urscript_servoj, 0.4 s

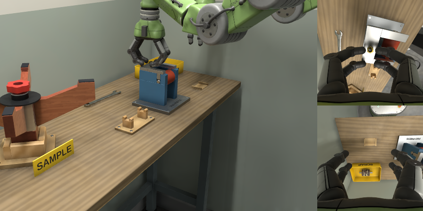R joints 5 -25 70 73 106 164 11, 441 -233 186, 0 0 -100, 1 100 0, 99, tips 19 -58 146, 18 58 147, -18 57 147, -18 -57 147. L joints -24 14 28 68 125 142 158, 522 5 127, 0 0 -100, -99 -16 0, 19, tips 19 18 131, 18 -17 131, -18 -17 131, -18 17 130. Torso joints 787. Base. Camera -32 922 447, 45 -80 -39, -87 -50 3
servoj([0.0954, -0.4309, 1.2157, 1.2745, 1.8466, 2.8598, 0.1942]) # right
rq_move(55) # right
set_thumb([0.019, -0.058, 0.146]) # right
set_index([0.018, 0.058, 0.147]) # right
set_middle([-0.018, 0.057, 0.147]) # right
set_ring([-0.018, -0.057, 0.147]) # right
servoj([-0.4112, 0.2472, 0.4817, 1.1901, 2.1802, 2.4726, 2.7542]) # left
rq_move(217) # left
set_thumb([0.019, 0.018, 0.131]) # left
set_index([0.018, -0.017, 0.131]) # left
set_middle([-0.018, -0.017, 0.131]) # left
set_ring([-0.018, 0.017, 0.130]) # left
set_torso([0.787])
set_base([0.000, 0.000, 0.0000])

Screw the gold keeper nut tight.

set_index([0.018, 0.057, 0.147]) # right
servoj([-0.4118, 0.2478, 0.4825, 1.1896, 2.1771, 2.4772, 2.7651]) # left
rq_move(230) # left
set_thumb([0.019, 0.014, 0.131]) # left
set_index([0.018, -0.013, 0.131]) # left
set_middle([-0.018, -0.013, 0.131]) # left
set_ring([-0.018, 0.013, 0.130]) # left
set_base([0.000, 0.000, -0.0002])
